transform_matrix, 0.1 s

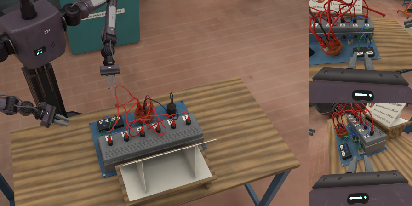R 459 -133 193, 61 62 -50, 71 -70 0, 21. L 415 203 191, 69 -48 -54, -57 -82 0, 21. Base. Camera 1548 -531 1590, -47 45 -76, 68 73 1
right matrix: 0.355 0.712 0.606 0.459 0.354 -0.703 0.617 -0.133 0.865 -0.005 -0.502 0.193; gripper: 0.021
left matrix: 0.446 -0.569 0.691 0.415 -0.308 -0.822 -0.479 0.203 0.840 0.001 -0.542 0.191; gripper: 0.021
base: 0.000 0.000 0.000

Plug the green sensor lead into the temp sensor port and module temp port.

done
